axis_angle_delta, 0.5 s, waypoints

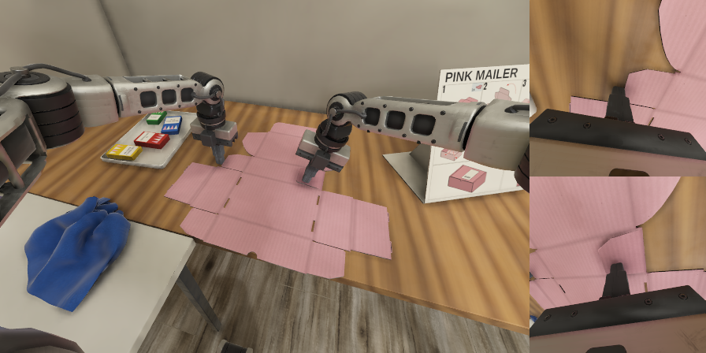R 541 10 21, 2 24 -97, -7 -97 -24, 0. L 562 266 14, 0 0 -100, -7 -100 0, 0. Base. Head 14 45. Camera 117 19 431, 69 17 -71, 24 -97 0

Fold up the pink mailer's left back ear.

right position: 0.0 0.0 -1.0; rotation: -0.52 0.82 0.26 0.2
left position: 0.0 -1.4 2.7; rotation: -0.96 0.06 0.27 1.0
base: 0.0 0.0 0.0
